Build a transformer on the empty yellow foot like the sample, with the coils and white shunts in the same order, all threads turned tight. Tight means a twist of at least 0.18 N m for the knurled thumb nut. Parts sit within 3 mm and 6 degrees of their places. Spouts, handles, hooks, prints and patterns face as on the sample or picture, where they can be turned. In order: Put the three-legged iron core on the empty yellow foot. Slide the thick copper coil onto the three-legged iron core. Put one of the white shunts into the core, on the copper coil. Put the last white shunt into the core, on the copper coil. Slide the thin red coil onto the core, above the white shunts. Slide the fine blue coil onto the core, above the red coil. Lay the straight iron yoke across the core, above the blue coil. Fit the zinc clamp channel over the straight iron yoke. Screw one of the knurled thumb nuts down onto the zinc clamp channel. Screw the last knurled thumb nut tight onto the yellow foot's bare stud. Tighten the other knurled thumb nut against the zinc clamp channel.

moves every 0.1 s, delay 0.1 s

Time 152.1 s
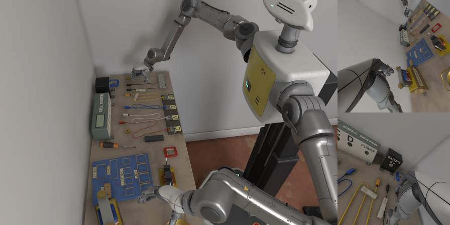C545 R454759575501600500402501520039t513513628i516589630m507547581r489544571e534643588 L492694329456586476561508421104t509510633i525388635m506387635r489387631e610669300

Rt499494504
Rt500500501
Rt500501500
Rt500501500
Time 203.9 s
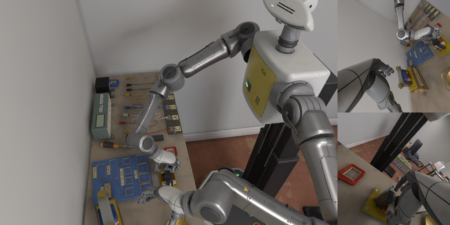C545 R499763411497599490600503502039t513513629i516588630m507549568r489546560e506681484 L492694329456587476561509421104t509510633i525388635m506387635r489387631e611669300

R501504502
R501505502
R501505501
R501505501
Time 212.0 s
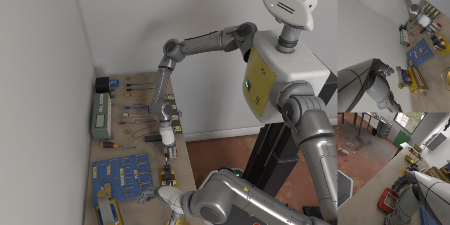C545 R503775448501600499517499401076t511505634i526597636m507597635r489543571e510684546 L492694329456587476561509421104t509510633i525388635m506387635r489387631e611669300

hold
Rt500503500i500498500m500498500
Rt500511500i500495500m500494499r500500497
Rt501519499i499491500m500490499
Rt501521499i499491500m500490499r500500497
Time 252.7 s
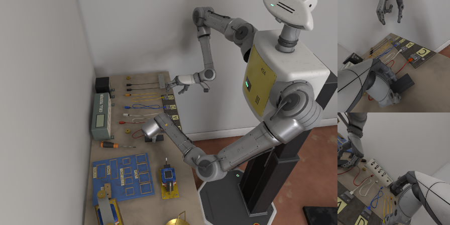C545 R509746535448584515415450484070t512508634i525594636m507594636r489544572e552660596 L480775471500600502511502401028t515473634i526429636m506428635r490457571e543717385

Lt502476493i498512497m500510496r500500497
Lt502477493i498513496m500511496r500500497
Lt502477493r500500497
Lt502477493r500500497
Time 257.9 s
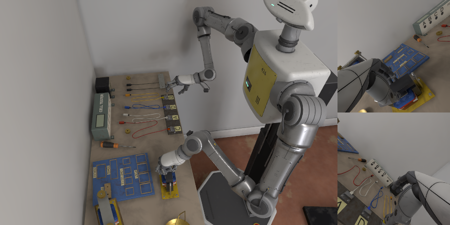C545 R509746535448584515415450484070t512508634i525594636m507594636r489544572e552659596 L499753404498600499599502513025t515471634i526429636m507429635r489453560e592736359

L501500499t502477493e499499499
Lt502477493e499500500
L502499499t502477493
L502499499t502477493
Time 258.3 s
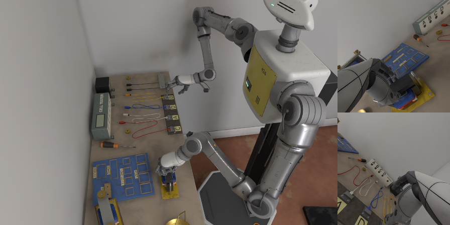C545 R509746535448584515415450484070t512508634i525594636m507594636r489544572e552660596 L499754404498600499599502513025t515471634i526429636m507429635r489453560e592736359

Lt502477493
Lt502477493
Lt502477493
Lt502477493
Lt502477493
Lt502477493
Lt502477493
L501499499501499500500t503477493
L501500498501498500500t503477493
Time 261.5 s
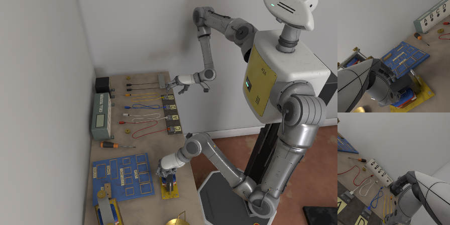C545 R509746535448584515415450484070t512508634i525594636m507594636r489544572e552660596 L499756403499600501599501515025t515471634i526430635m507429635r489453560e593736360

Lt500501500i500499500m500499500
hold
Li500499500m500499500
Lt500500499i500499500m500499500
Lt500503500i500496500m500495500
Lt499505500i500494500m500494500r500502504
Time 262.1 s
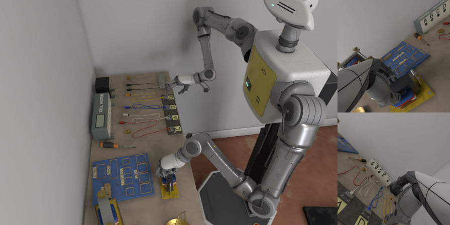C545 R509746535448584515415450484070t512508634i525594636m507594636r489544572e552660596 L499756403499600501599500515030t515473634i526427636m507427635r489453560e593736360

Lt499504500m500496500r501503507
Lt500501500r501503507
Lr500501506
Lr500500504
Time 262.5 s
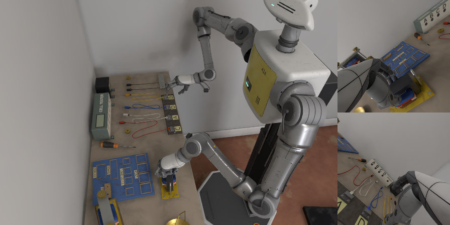C545 R509746535448584515415450484070t512508634i525594635m507594636r489544572e552660596 L499756403499600501599500515039t514477634i526422636m507422635r489457567e593736360

hold
Lr500500502
Lr500500501
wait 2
Rt500503500i500498500m500497500 L501492500
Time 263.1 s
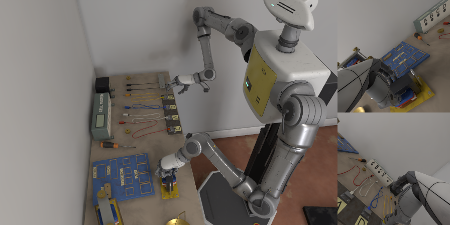C545 R509746535448584515415450484070t512508634i525594636m507594636r489544572e552660596 L499756403499600501599500515038t514477634i526422636m507422635r489457571e593736360

Rt501505500i500494500m500495500 L501482500
Rt501505500i500495500m500495500 L501468499
Rt501505500i500495500m500495500 L501459499e478494500
Rt501504500i500495500m500495500e511504504 L501469499e482495499
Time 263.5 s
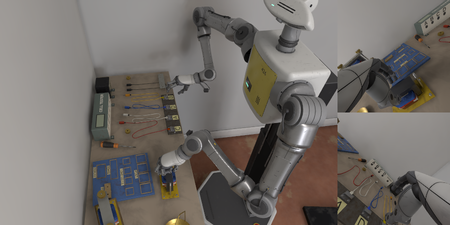C545 R509746535448584515415450484061t512512634i525589636m507589636r489544572e552659596 L499747403499600501599501515038t514477634i526422636m507422635r489457571e588735360

Rt500499500i501500500m500499500e522509508 L501487499500500500500
Rt500505500i500498500m500497499r500500499e528511510
Rt500501500m500499500r500499500e529511509
Rt500503500m500498500e528512507
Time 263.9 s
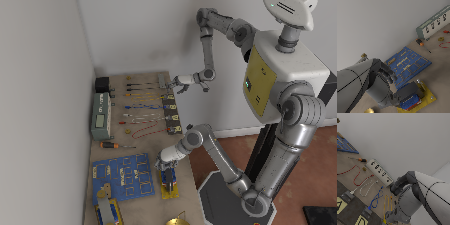C545 R509746535448584515415450484054t513516634i526587636m507585635r489544571e562664600 L499741403499600501599501515038t514477634i526422636m507422635r489457571e586735360

Rt500509499i500494499m500495499r500500498e527512506
Rt500501500i500499500m500499500r500501500e527513505
Rm500501500e528514504
Rr500500501e528514503
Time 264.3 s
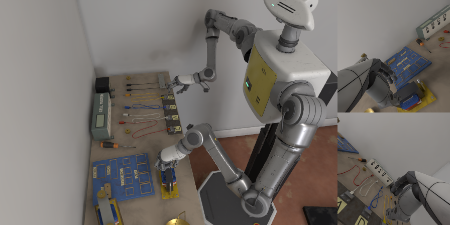C545 R509746535448584515415451484046t514520634i525583635m507583635r489544571e574669602 L499741403499600501599501515038t514477634i526422636m507422635r489457571e585735360

Re531516502
Rt500499500e532518500
Re533520498 L501500499
R501499498e534522496
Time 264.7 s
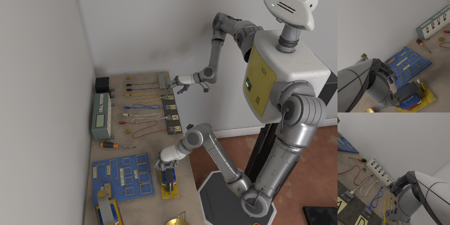C545 R509746535448584515415451484051t513517634i525584636m507584635r489544571e587676603 L499741403499600501599501515038t514477634i526422636m507422635r489457571e586734360

Re537524494
Re539525492
Re540528487
Re541530483
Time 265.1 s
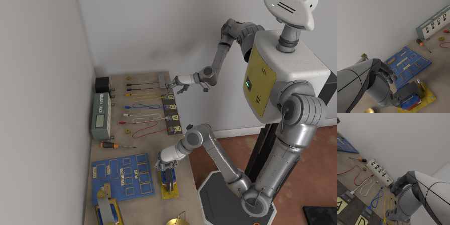C545 R509746535448584515415451484051t513517634i525584636m507585635r489544571e603686599 L499742403499600501599501515038t514477634i526422636m507422635r489457571e585734360

Re541531479
Re541532475
Re539533471
Re537533467
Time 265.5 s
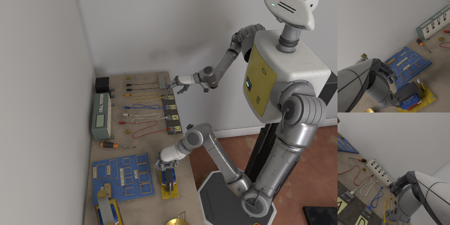C545 R509746535448584515415451484051t513517634i525584636m507585635r489544571e620699589 L499741403499600501599501515038t514477634i526422636m507422635r489457571e585734360

Re533532465
R501499500e528528465 L501497499
R499499506500501500500e515515480 L501479498
R496499513501501499500e502501498 L499459496500500501500
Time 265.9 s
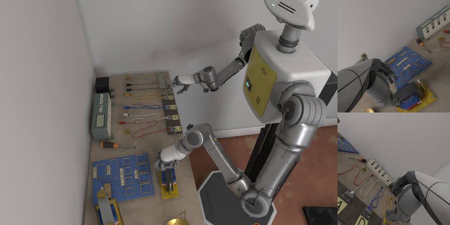C545 R509746535448584515415450484051t513517634i525584636m507585635r489544571e631709577 L499741403499600501599500515038t514477634i526422636m507422635r489457571e584734360

R491500526502501497500e492488515 L495454486499501505500
R487501539503501496500e486478525 L491459474498502508500
R485501546503501495500e482471530 L487471461497503511500
R485501548502502493500 L485483454496504514500
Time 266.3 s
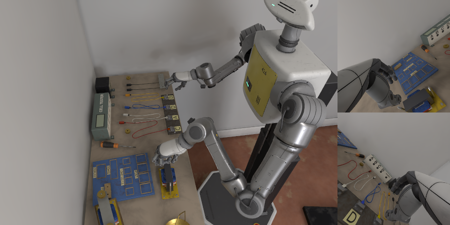C545 R504747548452586518412455484051t513517634i525584636m507585635r489544571e626701586 L496723396491600499599509513038t514477634i526422636m507422635r489457571e578729353

R485503549501501492500 L485491449495504515500
R485505549500501490500 L484495449495504514500
R484508549497501488500 L483498449495504513500
R483510549495501486500e459448529 L482502449494504513500
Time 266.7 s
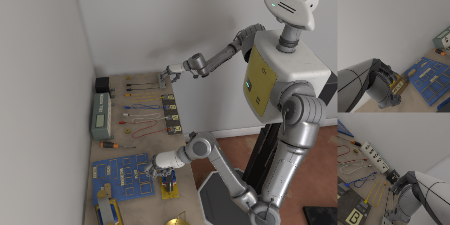C545 R498749569465592518407467485051t513517634i525584636m507585635r489544571e615685598 L488719375472596494596529506038t514477634i526422636m507422635r489457571e590725339

R483511546493500485500 L482505450493503511500
R484512543492500484500 L483507449492503510500
R485514540491500484500 L483509450492503510500
R487516538492501485500 L485510453492503509500
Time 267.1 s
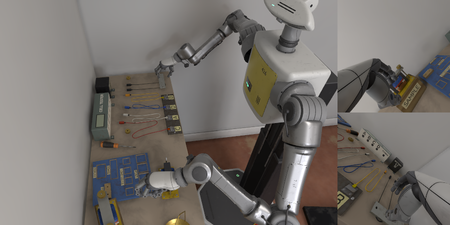C545 R491756588486599507402487487051t513517634i525584636m507585635r489544571e594663606 L479720354457589486590543497038t514477634i526422636m507422635r489457571e600720331

R491517530495501490500 L488508463494502507500
R496518516497501495500 L493505475496501505500
R501515505 L498502487
R503507500
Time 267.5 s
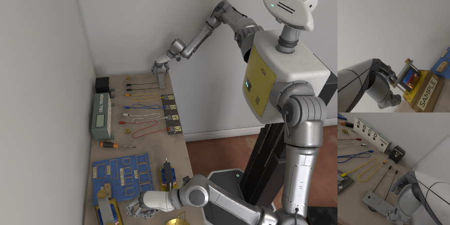C545 R488764598499600499401499488051t513517634i525584636m507585635r489544571e582659606 L474723341450584481586550491038t514477634i526422636m507422635r489457571e603719328

R503502498
R502500498
hold
hold
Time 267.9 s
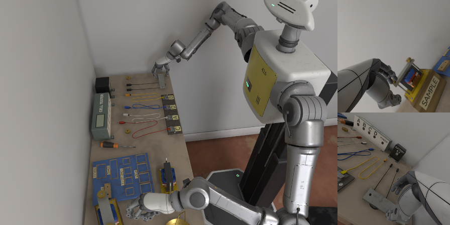C545 R489765598499600499401499488051t513517634i525584636m507585635r489544571e582660605 L474723340449584481586550491038t514477634i526422636m507422635r489457571e603719328

hold
hold
hold
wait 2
R502504499 L501500499
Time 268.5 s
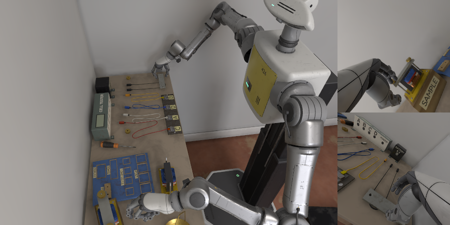C545 R488765598499600499401499488051t513517634i525584636m507585635r489544571e582660605 L474723340449584481586550491038t514477634i526422636m507422635r489457571e603719328

R502510499
R502517499
R502520499
R502518498
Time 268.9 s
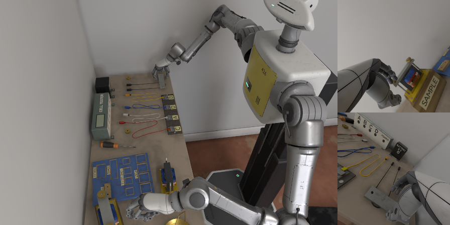C545 R489772598499600499401499488051t513517634i525584636m507585635r489544571e582666604 L474723340449584481586550491038t514477634i526422636m507422635r489457571e603719328

R502513498
R501506499
hold
hold
